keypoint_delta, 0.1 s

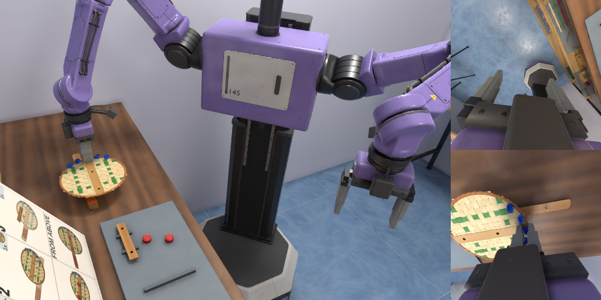R -364 639 838, 1 100 -1, -48 1 88, 12. L 305 486 499, 0 100 0, -95 0 31, 94. Base. Camera 712, 4 58 82, 100 -6 0

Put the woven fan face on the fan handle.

R452501558493501513504500492 L500500500500500500500500500 B500500500
